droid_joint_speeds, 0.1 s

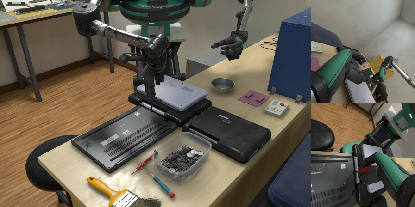R joints 85 17 -86 65 101 -107 -136, 490 -68 94, 10 5 -99, -99 -9 -11, 9, tips 16 33 124, 24 58 125, 5 56 125, -10 43 56, -22 42 51. L joints -66 59 31 138 41 22 95, 363 211 207, 37 -93 -2, -93 -36 -3, 42, tips 15 -18 124, 23 -75 126, 6 -75 125, -10 -40 66, -21 -39 60. Torso joints 228. Base. Camera 1373 -137 584, -85 8 -51, 11 99 -2

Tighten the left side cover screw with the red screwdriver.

[-0.14, 0.20, 0.22, 0.11, 0.13, 0.33, 0.94, 0.99, 0.000, 0.000, 0.000, 0.000, 0.000, 0.000, 0.000, 0.000, 0.000, 0.000, 0.000, 0.000, 0.000, 0.000, 0.000, 0.00, 0.00, 0.00, 0.00, 0.00, 0.00, 0.00, 0.56, 0.000, 0.000, 0.000, 0.000, 0.000, 0.000, 0.000, 0.000, 0.000, 0.000, 0.000, 0.000, 0.000, 0.000, 0.000, 0.000, 0.000, 0.000, 0.00]
